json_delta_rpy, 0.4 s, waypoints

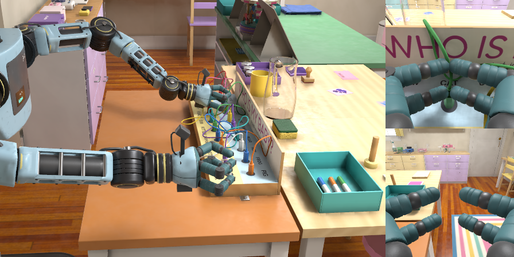R 641 -459 226, 100 0 0, 0 -100 0, 19, tips 19 -18 109, 19 18 109, -19 18 109, -19 -18 109. L 756 242 91, 98 0 -20, 0 -100 0, 0, tips 19 7 109, 19 -8 109, -19 -9 108, -19 8 108. Base. Camera 461 -1283 696, 9 90 -42, 100 -9 2

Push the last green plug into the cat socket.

{"right": {"position": {"x": 1.8, "y": 0.3, "z": -0.6}, "rotation": {"roll": 0.0, "pitch": 0.1, "yaw": 0.0}, "thumb": {"thumb_x": 0.0, "thumb_y": 0.0, "thumb_z": 0.1}, "index": {"index_x": 0.0, "index_y": -0.1, "index_z": -0.1}, "middle": {"middle_x": 0.0, "middle_y": 0.2, "middle_z": 0.0}, "ring": {"ring_x": 0.0, "ring_y": -0.7, "ring_z": 0.3}}, "left": {"position": {"x": 0.5, "y": -0.4, "z": -0.2}, "rotation": {"roll": -0.1, "pitch": -0.1, "yaw": 0.0}, "grip": 0.17, "thumb": {"thumb_x": 0.0, "thumb_y": 12.0, "thumb_z": -0.3}, "index": {"index_x": 0.0, "index_y": -9.2, "index_z": 0.0}, "middle": {"middle_x": 0.0, "middle_y": -9.3, "middle_z": 1.0}, "ring": {"ring_x": 0.0, "ring_y": 10.5, "ring_z": 1.2}}}
